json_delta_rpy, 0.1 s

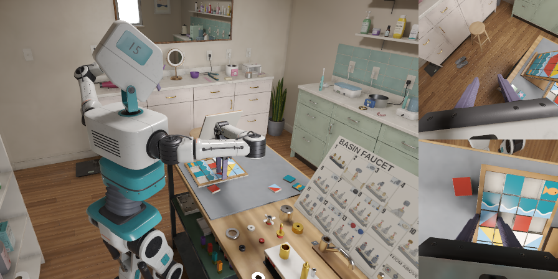R 414 -227 34, 0 0 -100, 52 86 0, 55. L 502 321 370, 48 13 -87, 26 -97 0, 55. Base. Camera -624 -900 850, 72 52 -45, 59 -81 1

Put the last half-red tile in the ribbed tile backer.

{"right": {"position": {"x": 0.6, "y": -3.8, "z": 7.2}, "rotation": {"roll": 0.0, "pitch": 0.0, "yaw": -1.0}, "grip": 0.48}}
